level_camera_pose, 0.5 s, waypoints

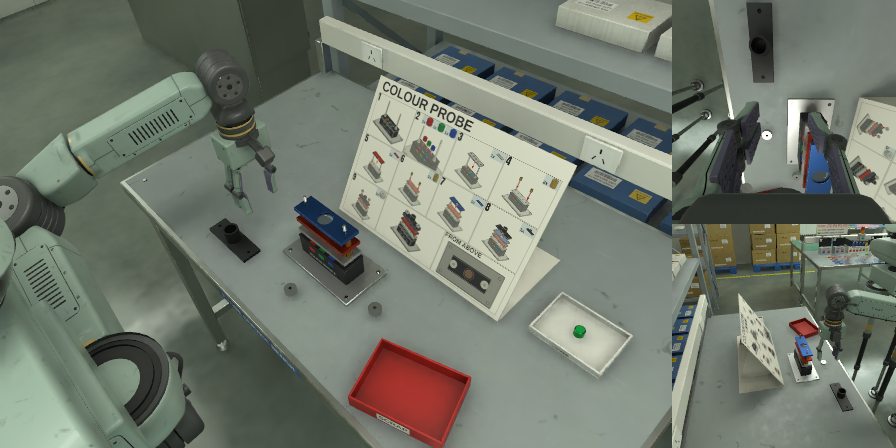R -226 656 731, 0 100 0, 75 0 66, 56. Base. Camera 820, -8 72 69, 99 11 0
R444664433500600500575500566056 B500500500

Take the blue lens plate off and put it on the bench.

R470661423500600500575500566056
